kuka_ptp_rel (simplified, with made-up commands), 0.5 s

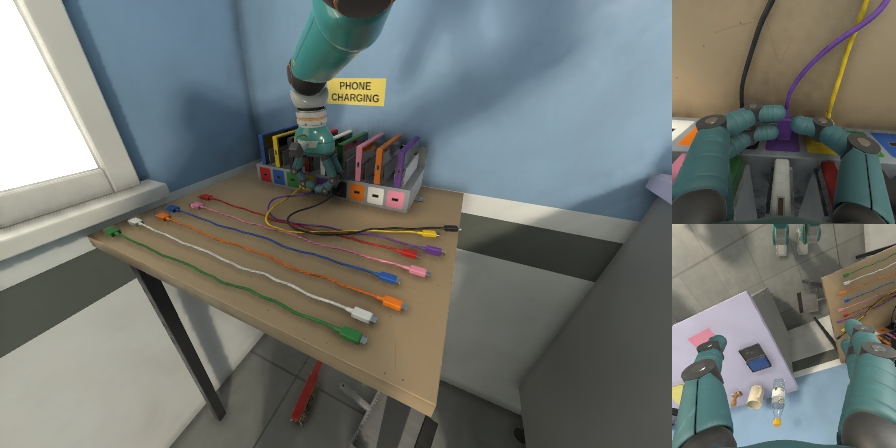R joints 117 52 -54 97 120 -115 -8, 358 -93 447, 0 0 -100, 0 100 0, 126, tips 0 -75 146, 12 74 147, -12 74 147. L joints 94 12 121 71 -84 -72 -136, 511 477 25, 6 1 -100, -35 94 -2, 7, tips 0 15 129, 12 -6 130, -12 -13 130. Torso joints 478. Base. Head 46 31. Camera 169 63 255, 60 62 -51, 72 -70 0

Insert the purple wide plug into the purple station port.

L: PTP_REL {A1 0.13, A2 -0.46, A3 0.21, A4 1.06, A5 1.46, A6 1.25, A7 -1.24}
L: GRIP(0.0)
L: SET_index({index_x 0.0, index_y 0.9, index_z 0.9})
L: SET_middle({middle_x 0.0, middle_y 1.8, middle_z 0.1})
